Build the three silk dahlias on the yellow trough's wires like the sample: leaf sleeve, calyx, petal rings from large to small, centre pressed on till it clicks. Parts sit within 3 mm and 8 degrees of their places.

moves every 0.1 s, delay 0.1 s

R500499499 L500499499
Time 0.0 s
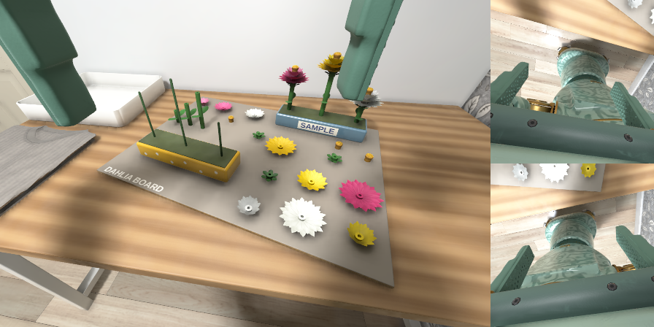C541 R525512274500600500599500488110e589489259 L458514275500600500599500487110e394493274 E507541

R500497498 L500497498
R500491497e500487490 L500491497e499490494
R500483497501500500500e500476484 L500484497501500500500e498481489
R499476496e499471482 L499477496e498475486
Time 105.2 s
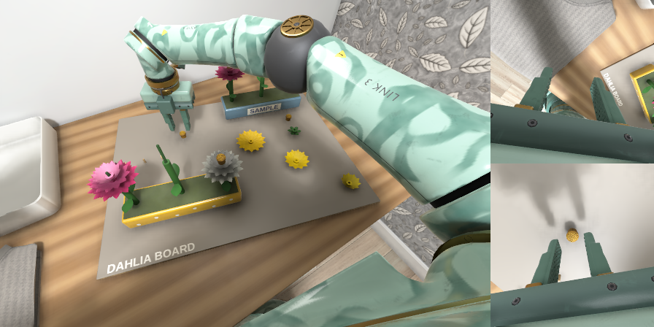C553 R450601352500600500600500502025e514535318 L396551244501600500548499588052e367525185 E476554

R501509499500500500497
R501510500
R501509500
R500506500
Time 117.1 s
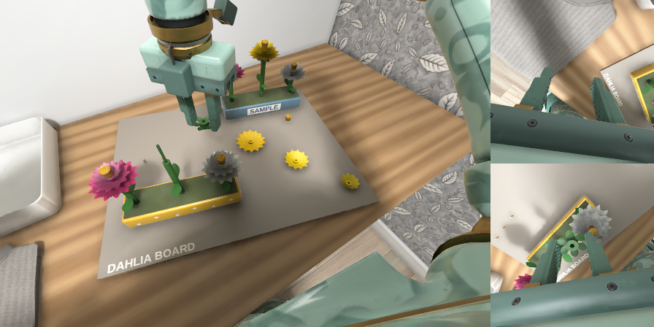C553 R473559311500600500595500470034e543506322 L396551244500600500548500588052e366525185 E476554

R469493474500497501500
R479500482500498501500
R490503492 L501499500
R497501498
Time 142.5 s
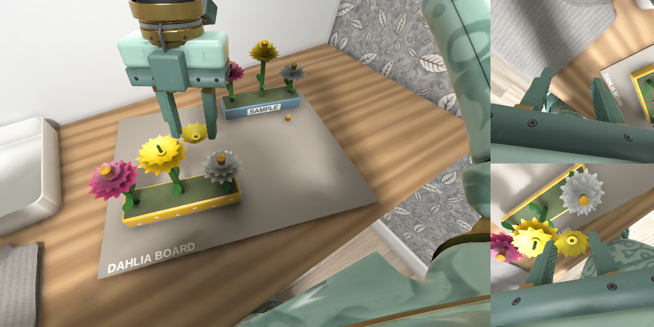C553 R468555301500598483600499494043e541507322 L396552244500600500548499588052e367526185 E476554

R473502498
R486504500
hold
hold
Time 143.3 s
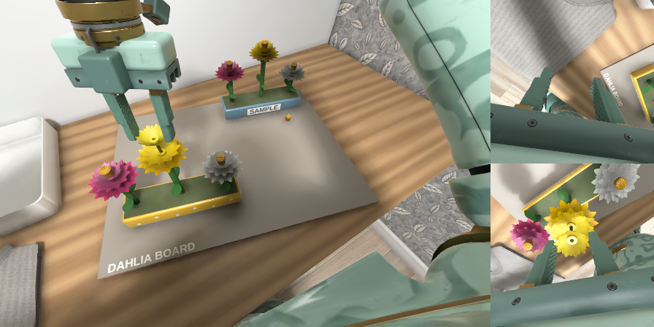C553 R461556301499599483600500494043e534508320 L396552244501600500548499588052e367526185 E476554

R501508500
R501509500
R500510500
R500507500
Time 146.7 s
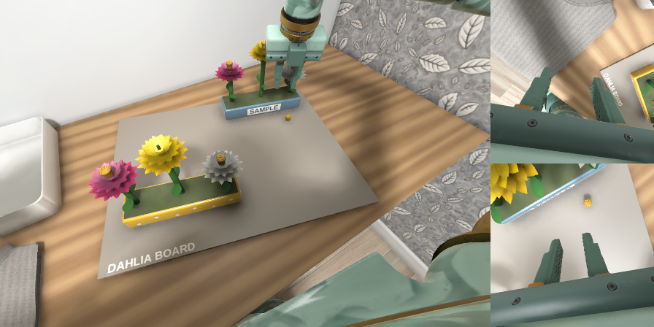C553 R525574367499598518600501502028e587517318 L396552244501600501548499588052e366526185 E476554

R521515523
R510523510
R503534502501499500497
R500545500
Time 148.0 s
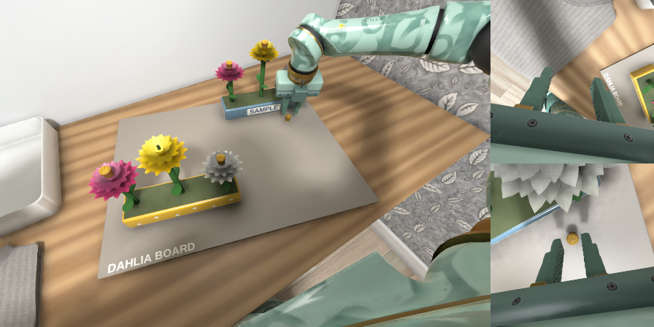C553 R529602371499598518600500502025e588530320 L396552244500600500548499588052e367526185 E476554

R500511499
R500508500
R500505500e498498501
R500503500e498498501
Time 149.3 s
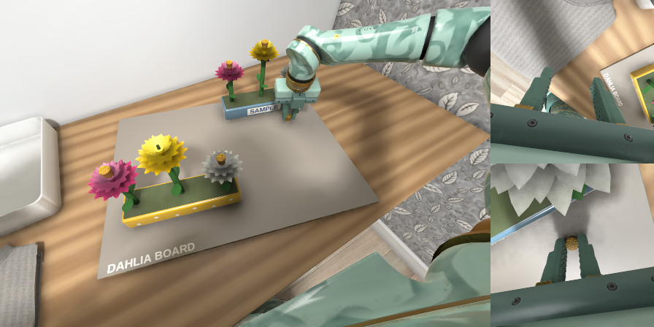C553 R529606371500598518600500502017e587530321 L396551244500600500548499588052e367525185 E476554

R490476489500499501500
R480472478500498500500
R473471471500497500500
R468472468499497500500
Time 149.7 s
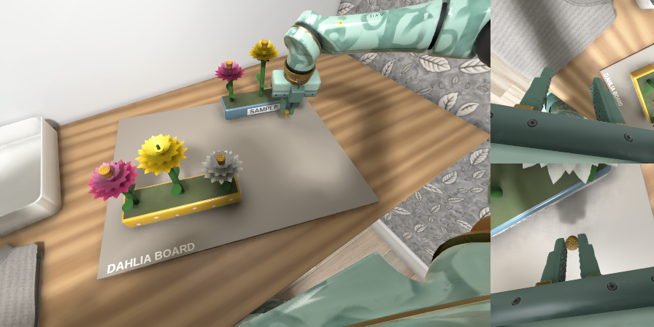C553 R521594363498598519600501505017e586525320 L396551244500600500548499588052e367525185 E476554

R467473467499497500500
R467474467500496500500
R467474466500496500500
R467473466499496500500
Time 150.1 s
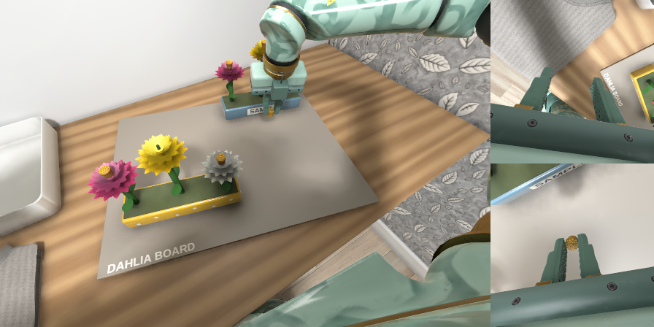C553 R509584350498598519600500510017e578518322 L396551244500600500548499588052e367525185 E476554

R468472467499495500500
R468472468500495500500
R468472468500496500500
R468472467499496500500
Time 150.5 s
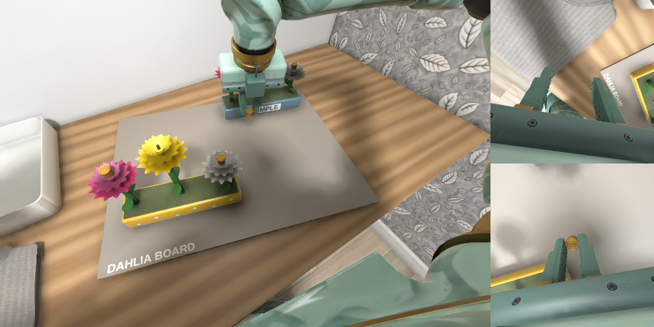C553 R492570334497598518599500517017e567510323 L396551244500600500548499588052e367525185 E476554

R468473467499495500500
R467474466500495501500
R467476465500496501500
R467477465500497500500
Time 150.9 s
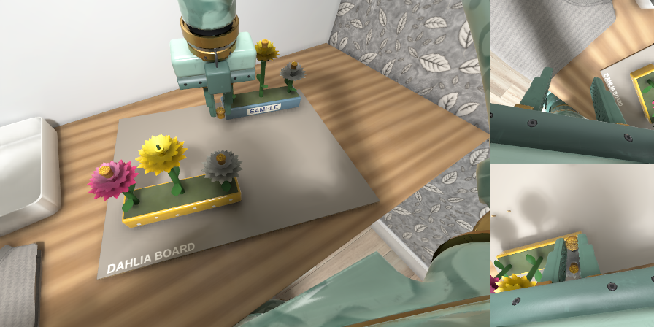C553 R478559319495598517597500523017e553502321 L396551244500600500548499588052e367525185 E476554

R466481465500497500500
R465487464500497501500
R471495468499497501500
R480503477
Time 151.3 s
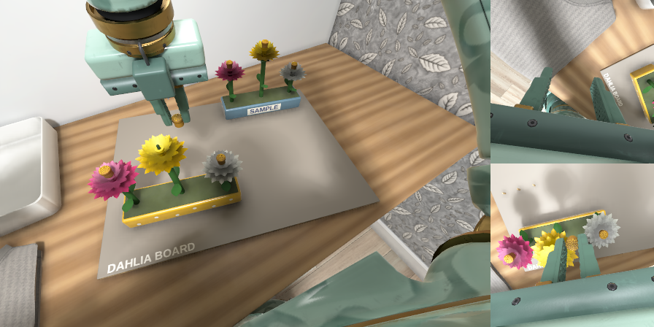C553 R464554304495598517596500528017e537498316 L396551244500600500548499588052e367525185 E476554

R489506488
R496503496
hold
hold
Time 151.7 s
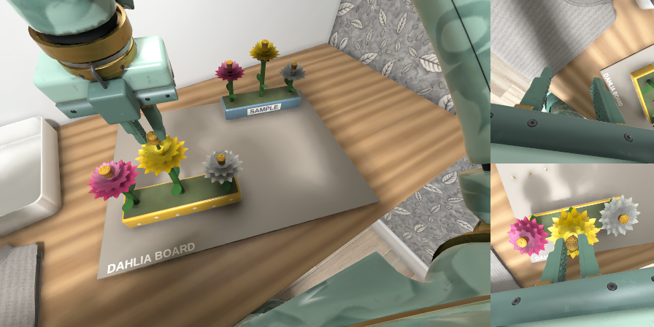C553 R461555301494599516596501528017e533498316 L396551244500600500548499588052e367525185 E476554

hold
R501502500
R501504499501500499500
R500506499
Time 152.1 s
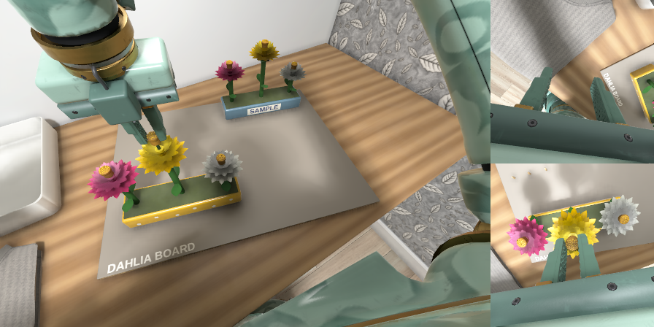C553 R461557301495598517596500528017e533499316 L396551244500600500548499588052e367525185 E476554

R500507499
R501509500
R501510500
R500508500
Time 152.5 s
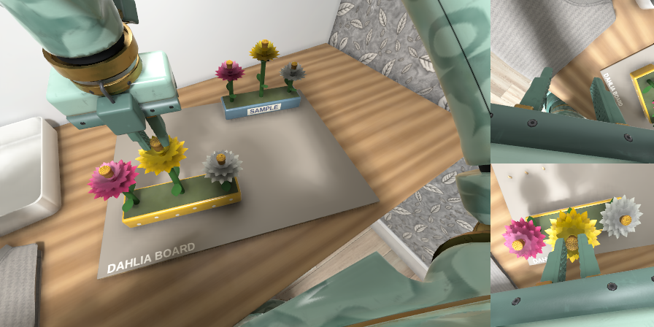C553 R461559301495598517596500528017e532500317 L396551244500600501548499588052e366526185 E476554

R500510500
hold
hold
R500507500
R500504500
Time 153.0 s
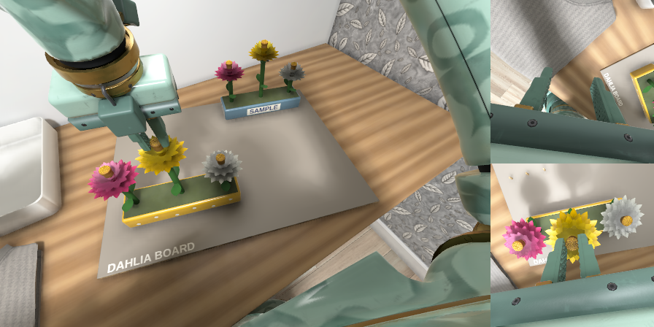C553 R461559301495598518596500528017e532500317 L396551244500600500548499588052e366526185 E476554

R500503500
hold
hold
R500500500
R500498500
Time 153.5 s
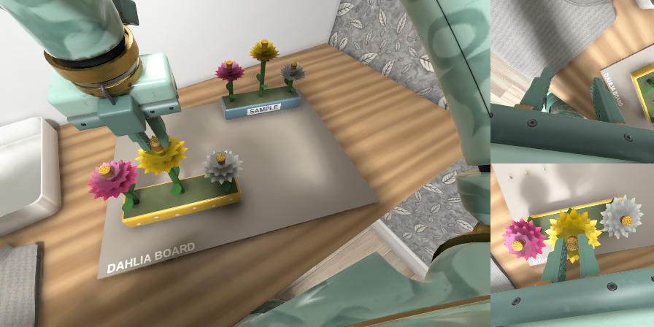C553 R461559301495598517596500528017e532500316 L396551244500600500548499588052e366526185 E476554

R500497500
hold
hold
R500497499500500500510
R500497499500500500507
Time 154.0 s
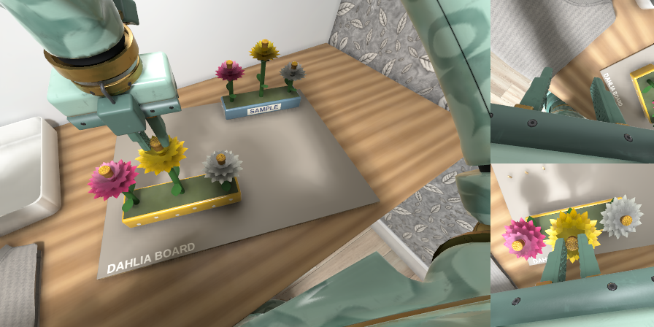C553 R461559301495598517596500528017e532500316 L396551244500600500548499588052e367525185 E476554

hold
hold
R501496500
R502488500
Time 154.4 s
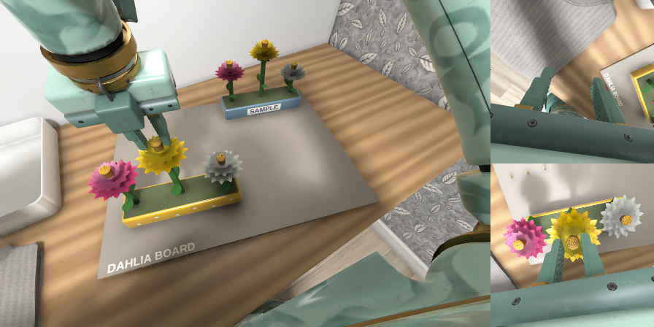C553 R461558301495598517596500528024e532499316 L396551244500600500548499588052e367525185 E476554

R507482501500500501540
R517480503500500501540
R528480506498500499539
R536481509494500498500
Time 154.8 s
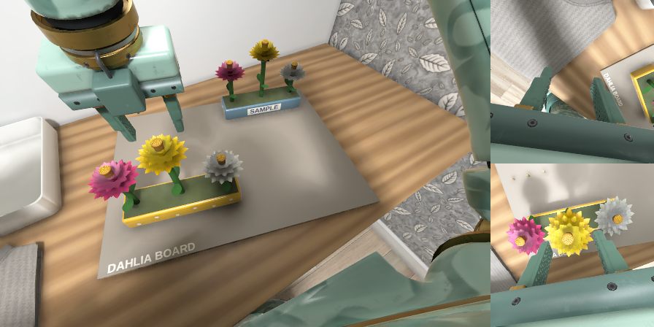C553 R466551302494598517596501528077e540495316 L396551244501600500548499588052e367526185 E476554

R540484510491500497500
R541486510490500497500
R535490508491500497500
R526496505494500497500
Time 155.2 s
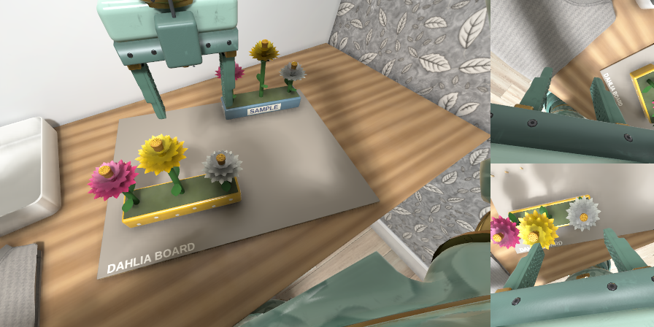C553 R482544306497600504596501528080e557496317 L396551244501600500548499588052e367526185 E476554

R515500503
R506500501
hold
R501500499500500500500
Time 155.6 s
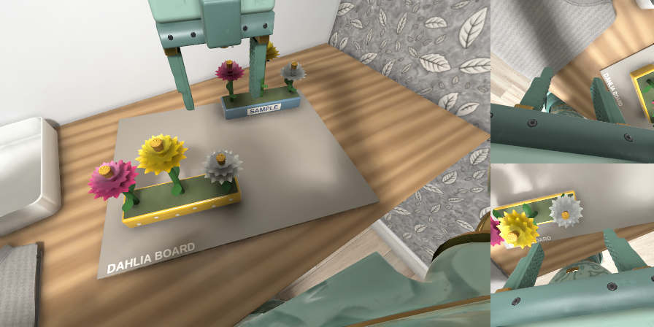C553 R488544307500600501596500528080e560496317 L396551244501600500548499588052e367526185 E476554

R500500500
hold
hold
hold
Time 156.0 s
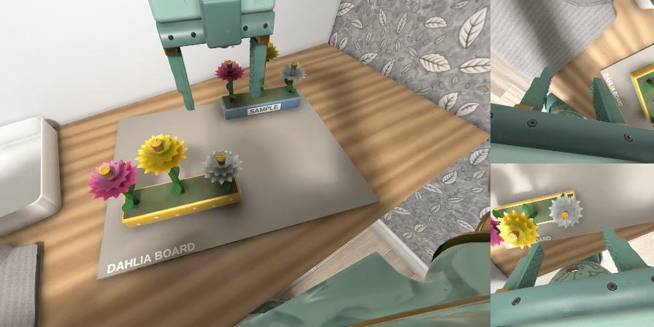C553 R488544308499600500596500528080e560496317 L396551244501600500548499588052e367525185 E476554

hold
hold
hold
hold
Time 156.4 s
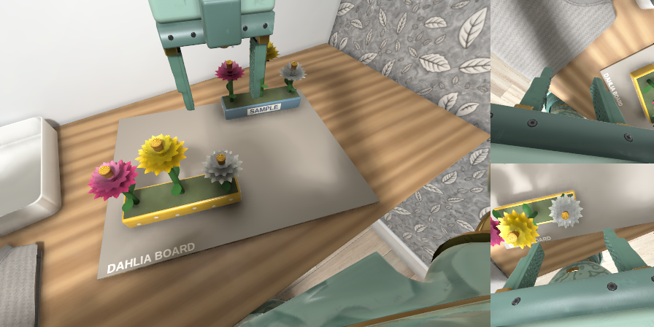C553 R488544308499600500596500528080e560496317 L396551244500600500548499588052e367525185 E476554

hold
hold
hold
hold
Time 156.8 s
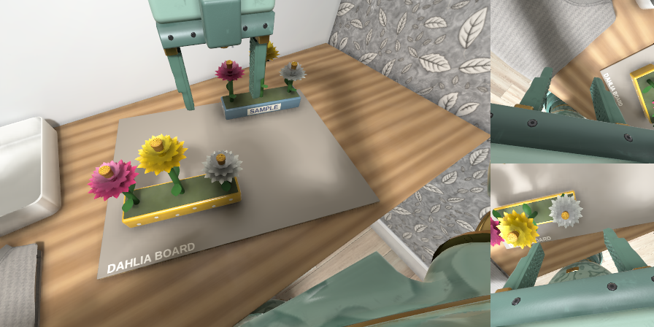C553 R488544308499600500596500528080e560496317 L396551244500600500548499588052e367525185 E476554

done
